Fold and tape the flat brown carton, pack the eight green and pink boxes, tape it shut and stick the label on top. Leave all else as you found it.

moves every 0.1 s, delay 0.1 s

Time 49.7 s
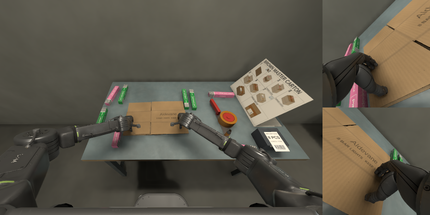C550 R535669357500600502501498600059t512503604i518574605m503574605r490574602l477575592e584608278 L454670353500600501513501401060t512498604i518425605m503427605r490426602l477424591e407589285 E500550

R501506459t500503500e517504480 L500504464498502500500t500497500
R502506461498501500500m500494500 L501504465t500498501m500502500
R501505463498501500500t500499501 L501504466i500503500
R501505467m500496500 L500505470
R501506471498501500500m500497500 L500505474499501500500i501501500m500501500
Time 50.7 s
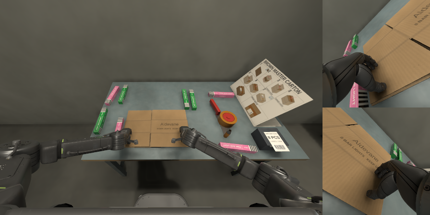C550 R535669334500600500504500600049t513511605i518574605m503570605r490574602l477575592e594611265 L454670331500600500510500401051t513490605i518426605m503427605r490426602l477424591e398589276 E500550

L500505497t499507499i500503500
Rt500493499m500502500 Li500504500
R502505496t500498500m500501501 L501505497t500503499m500499500
R506505491t500503500m500501501 L505504492t500499500i500505500
R512505487t500504500i500497500m500501501 L511504487t501496500i500506500
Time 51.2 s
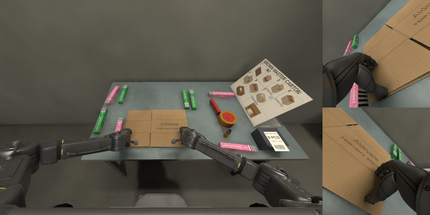C550 R535669334500600501504499600061t512500604i518575605m503572605r490574602l477575592e594611264 L454670331500600501510501401061t512500604i518424605m503427605r490426602l477424591e398589276 E500550

R520505486t500504500 L519504485t501495501m500500501
R526505488t499504501i500496501 L525504488t501495501i500507501
R530505491 L529504491t501495501i500507501e517510510
R531505494t498504501m499497501 L530505494t502495500
R530505495i499497500 L529505496i501506500m501502500
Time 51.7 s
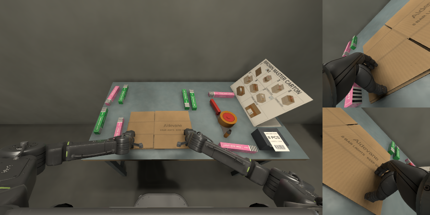C550 R543669330500600501504499600058t514504605i518573606m504575605r490574602l477575592e600608260 L462670328500600501510501401058t511496605i517426606m503425605r490426602l477424591e402592277 E500550

R527504496m499497501e517488495 L526504496
R520498497i499500500 L518496498t503498500
R513490500t497503500i500501500m499497501 L507488501m501501500
R513487511t499501499i500502500m499498500 L492485513t501501500i501502500
R517486522500501500500t500499499m500500499 L480486525500501500500t499502500i500497500m500499500
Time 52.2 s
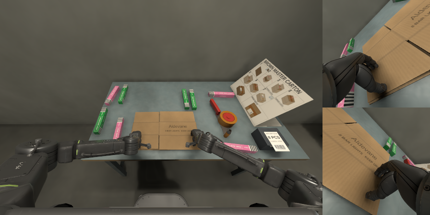C550 R552668329500600500504500600052t512507605i517571606m503572606r490574602l477575592e607603258 L470668326500600500510500401050t514492604i518431606m504427605r490426602l477424591e407594280 E500550

R522491531t501498500m500501499 L472492534i500496500e491482506
R524495536500501500500t501498500 L469495539500501500500i500496500e493482507
R525498538500501500500m500501500 L469497540500501500500e495484507
R525499537 L470497539
R521499530500501500500 L475497532501501500500
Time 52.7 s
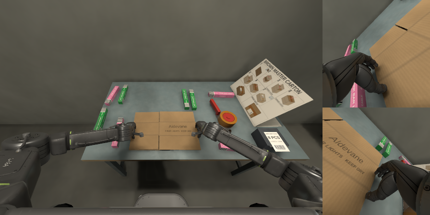C550 R561665342500600500505500600055t512506605i517573606m503573605r490574602l477575592e608600263 L460665340500600499509499400054t513494604i518427606m504427605r490426602l477424591e403588282 E500550

R516498522 L481498524
R509498512501501500500 L489498513
L495499505
L498499501500500500500
R500500499
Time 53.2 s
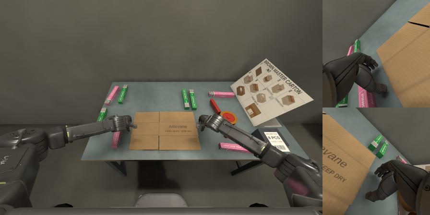C550 R567664351500600500506500600055t512505604i517573606m503573605r490574602l477575592e606598267 L452664350500600500508500400054t513494604i518427605m504427605r490426602l477424591e402585283 E500550

L500500499
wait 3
R499500499 L500500499
hold
L500500499
R500500499
hold
hold
R499505498 L499506499
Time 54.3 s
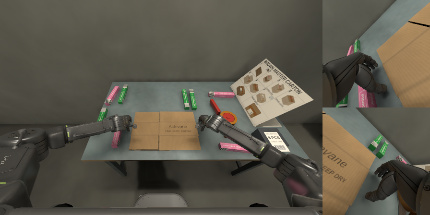C550 R567665351500600500506500600055t512505604i517573606m503573605r490574602l477575592e606598267 L452665350500600500508500400054t513494604i518427605m504427605r490426602l477424591e403585283 E500550

R497511498 L498511498
R496515498 L497515498
R496514498 L496514498
R498510498 L497510499
hold
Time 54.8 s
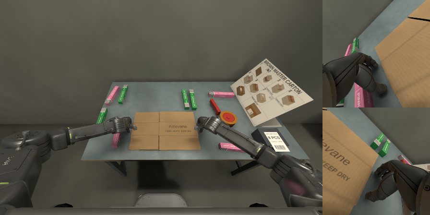C550 R566669351500600500506500600055t512505604i517573606m503573605r490574602l477575592e604600267 L451669350500600500508500400054t513494604i518427605m504427605r490426602l477424591e404587282 E500550

hold
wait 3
L500499499
L500498500
hold
hold
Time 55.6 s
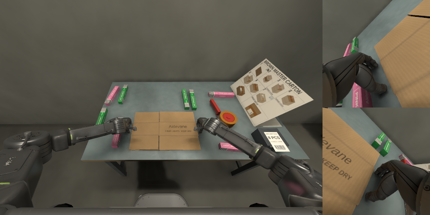C550 R566671351500600500506500600055t512505604i517573606m503573605r490574602l477575592e603601267 L451670350500600500508500400054t513494604i518427605m504427605r490426602l477424591e404588282 E500550

hold
L499500499
R500502499 L499502499
R500504499 L500504499
R500506499 L500506499
R500506500 L500506499
R500506499 L500506499
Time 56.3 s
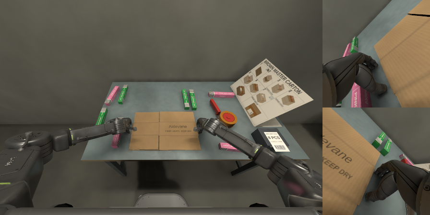C550 R566672351500600500506500600055t512505604i517573606m503573605r490574602l477575592e603602267 L450672350500600500508500400054t513494604i518427605m504427605r490426602l477424591e405589282 E500550

R500499499 L500499499
hold
Lm500501500
Rm501501500
hold
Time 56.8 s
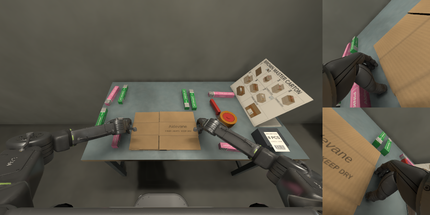C550 R566672351500600500506500600054t512506604i517573606m503572605r490574602l477575592e603602267 L450672351500600500508500400054t513494604i518427605m504427605r490426602l477424591e405589282 E500550

hold
R497499500 L503499497
R495499501 L506499496
R493499502 L508499494
R493499502 L509499494
R493499502 L508499494
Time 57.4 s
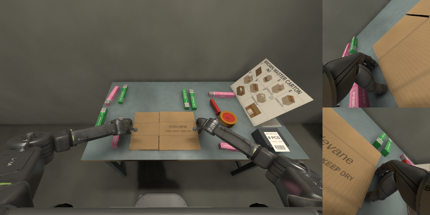C550 R565672351500600500506500600055t512506604i517573606m504574605r490574602l477575592e602602268 L452672349500600500508500400055t513494604i518427605m504427605r490426602l477424591e405589282 E500550

R493499502 L508500494
Ri501500500 L507500495t501501500
Rt503500500
R496496499t505499500 Lt503502500i502501500
R496492499 Lt504502500
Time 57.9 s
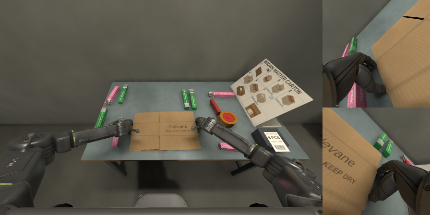C550 R563672352500600500507500600055t509506604i516573605m504574605r490574602l477575592e600603269 L454672348499600500508500400054t510493604i515426605m504427605r490426602l477424591e405590282 E500550

R496487499t506499501i503500500 Lt505502501
R495482499t507499501 Lt506502501
R493476499t508499501 Li503501500
R491471499i504499499 Lt507502500
R490467499t509499500 Lt508502500i504501500
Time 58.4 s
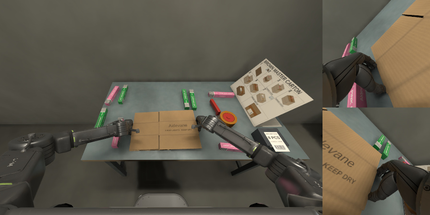C550 R563667352501600500507500600055t509506605i516574605m504574605r490574602l477575592e602601269 L454672348499600500508500400055t510494605i515426605m504427605r490426602l477424591e405590282 E500550

R489465499i504499500 L505500498
R489463499t510499500i504499501 L507500498500501498500t509502500
R489462499t511499500i505499501 L510501498500501496500
R489462499e505488508 L513501499500502490500t510502500i505502501
R489464498t512499500e504488509 L516501499500502484500
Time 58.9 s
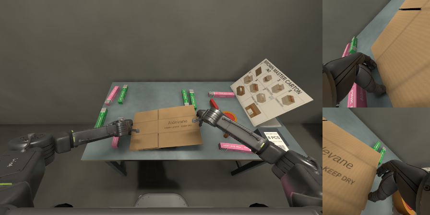C550 R561652353501600500507500600055t510506604i517574605m504574605r490574602l477575592e606597270 L454672348500600500509500400055t510494604i515426605m504427605r490426602l477424591e405590282 E500550

R488467499i505498500 L520500499500501481500t511502500i506502501
R485472498500499501500t513499500m499500500 L523500499500501480500t512501500i507502501
R483478497505499501500t514499500 L524499498500502482500t514502501i508502501
R481483496512499501500t516498500i506497501 L524498498500502484500t516502501i509502501
R479487494517498500500t519498500 L525497498500503484500t517502500i510503500
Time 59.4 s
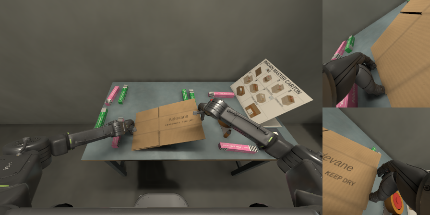C550 R559637353502600502508498600055t506507604i515575605m503574605r490574602l477575592e608593272 L458672348522598500509498400055t507494604i512426605m503427604r489426602l477424591e403591279 E500550

R479489493520498500500t521497500i507495501 L525497498500503484500t518502500i511503500m501500501r500501501
R486487494522500499500t512499500i500499500 L512497499500501486500i503501499
R487488493522499499500i497501500 L510497499500500486500i502500500
R486489494520495500500t505499500i497502500 L508497498500500487500t505499500i498499501r500501500
R486491494517490500500t502500500 L507497499500500488500t503499500i496498501
